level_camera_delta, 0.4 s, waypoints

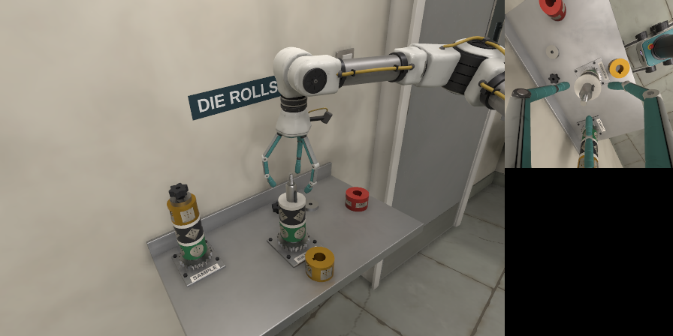R 68 410 660, -3 100 7, -38 5 -92, 88, tips 0 -50 199, 43 25 199, -44 26 199. Base. Camera 1444, -5 48 88, 100 10 0

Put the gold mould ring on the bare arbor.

R546612407523526482512t500494501i505503500m495503500 B500500500
